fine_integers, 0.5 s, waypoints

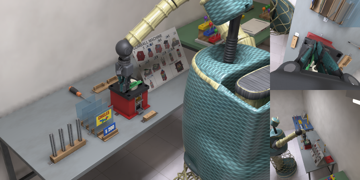R 585 137 184, 0 2 -100, 95 30 0, 8. Base. Camera -712 978 1191, 68 -48 -55, -58 -82 0
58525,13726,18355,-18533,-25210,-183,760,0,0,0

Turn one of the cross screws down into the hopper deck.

60028,13274,18242,-29390,-11032,-358,0,-4,3,-8
